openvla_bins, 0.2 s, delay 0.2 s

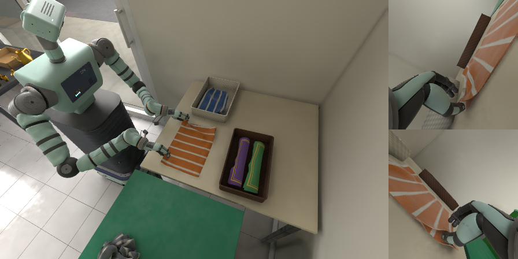R -145 132 933, 55 66 51, 74 -10 -66, 22, tips 13 22 104, 18 57 105, 3 56 105. L -54 -58 1072, 65 36 67, -74 11 66, 23, tips 13 -21 104, 18 -57 105, 3 -57 105. Base. Camera 838, -7 -61 -79

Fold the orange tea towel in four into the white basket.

124 123 123 133 118 135 71 128 128 128 128 128 128 128 128 128 124 123 122 126 126 152 74 128 128 128 128 128 128 128 128 128 128 128 128
